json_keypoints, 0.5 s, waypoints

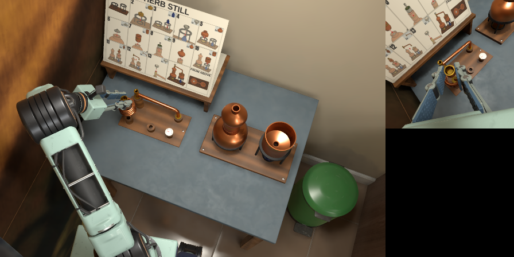R 535 161 195, 48 -48 -73, -71 -71 0, 24. Base. Camera -2 -159 1416, 36 6 -93, 16 -99 0
{"arm": {"points": [476.9, 219.2, 282.3, 550.7, 177.2, 194.7, 519.3, 145.7, 194.6]}, "base": [0.0, 0.0, 0.000]}

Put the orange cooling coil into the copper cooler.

{"arm": {"points": [518.9, 76.7, 394.2, 583.9, 25.9, 306.5, 569.8, 11.7, 306.5]}}
